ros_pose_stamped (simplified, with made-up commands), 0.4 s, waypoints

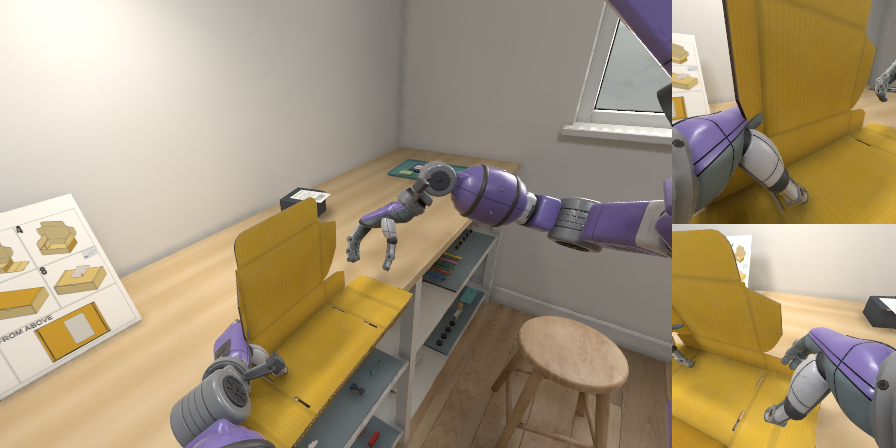R 582 -185 103, -10 54 -83, 99 10 -6, 68, tips 15 6 125, 21 88 126, 4 88 126, -13 89 121. L 632 74 30, 7 -65 -76, -92 25 -30, 81, tips 18 1 124, 21 -96 125, 4 -96 125, -12 -96 122. Base. Camera 231 350 516, 56 -69 -45, -79 -62 -4
right_pose: {position: {x: 0.5825, y: -0.1854, z: 0.1025}, orientation: {x: -0.648, y: -0.705, z: -0.171, w: 0.231}}
right_gripper: {position: 0.0677}
right_thumb: {thumb_x: 0.0149, thumb_y: 0.0055, thumb_z: 0.1245}
right_index: {index_x: 0.0207, index_y: 0.0881, index_z: 0.1256}
right_middle: {middle_x: 0.0037, middle_y: 0.0884, middle_z: 0.1255}
right_ring: {ring_x: -0.0125, ring_y: 0.0889, ring_z: 0.1214}
left_pose: {position: {x: 0.6318, y: 0.0736, z: 0.0295}, orientation: {x: 0.532, y: -0.772, z: 0.308, w: 0.165}}
left_gripper: {position: 0.0813}
left_thumb: {thumb_x: 0.0184, thumb_y: 0.0006, thumb_z: 0.1242}
left_index: {index_x: 0.0208, index_y: -0.0957, index_z: 0.1254}
left_middle: {middle_x: 0.0042, middle_y: -0.0957, middle_z: 0.1254}
left_ring: {ring_x: -0.0124, ring_y: -0.0965, ring_z: 0.1218}
base: {forward: 0.0000, left: 0.0000, turn_left: 0.000}

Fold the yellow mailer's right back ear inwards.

right_pose: {position: {x: 0.6267, y: -0.1724, z: 0.0510}, orientation: {x: -0.672, y: -0.696, z: -0.176, w: 0.183}}
right_gripper: {position: 0.0683}
right_thumb: {thumb_x: 0.0151, thumb_y: 0.0059, thumb_z: 0.1245}
right_index: {index_x: 0.0211, index_y: 0.0877, index_z: 0.1255}
right_ring: {ring_x: -0.0128, ring_y: 0.0894, ring_z: 0.1217}
left_pose: {position: {x: 0.6307, y: 0.0716, z: 0.0109}, orientation: {x: 0.530, y: -0.775, z: 0.309, w: 0.152}}
left_gripper: {position: 0.0919}
left_thumb: {thumb_x: 0.0040, thumb_y: 0.0119, thumb_z: 0.1195}
left_index: {index_x: 0.0210, index_y: -0.0961, index_z: 0.1252}
left_middle: {middle_x: 0.0043, middle_y: -0.0955, middle_z: 0.1254}
left_ring: {ring_x: -0.0124, ring_y: -0.0961, ring_z: 0.1217}
base: {forward: 0.0005, left: 0.0001, turn_left: 0.000}
